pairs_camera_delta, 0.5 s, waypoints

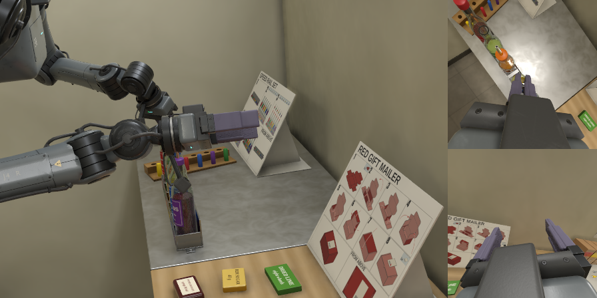R 47 -41 1121, 99 -13 0, -2 -16 -99, 94. L -143 -50 1803, 38 63 67, 81 12 -57, 8. Base. Camera 788, -9 -94 -32

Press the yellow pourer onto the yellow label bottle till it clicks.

R: position x=+0 y=+0 z=+0 | L: position x=-2 y=+18 z=+5 rotation rx=-0.1 ry=+0.1 rz=+0.0 grip=-8 | base forward=+0 left=+0 turn_left=+0.0
